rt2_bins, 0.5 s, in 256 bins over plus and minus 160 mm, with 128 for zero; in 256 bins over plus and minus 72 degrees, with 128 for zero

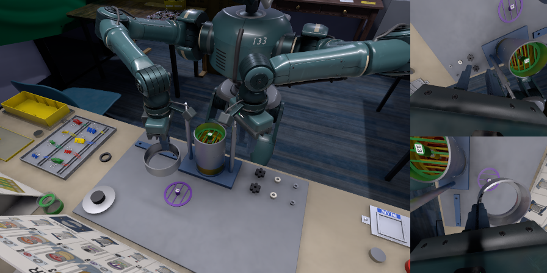R 489 -91 189, 0 1 -100, 95 31 1, 3. L 431 124 225, 0 0 -100, -60 -80 0, 32. Base. Camera 859 208 672, -64 -30 -70, -41 91 -2

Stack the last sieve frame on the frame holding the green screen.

0 59 171 167 128 128 128 254 115 193 72 129 128 160 180 128 128 128
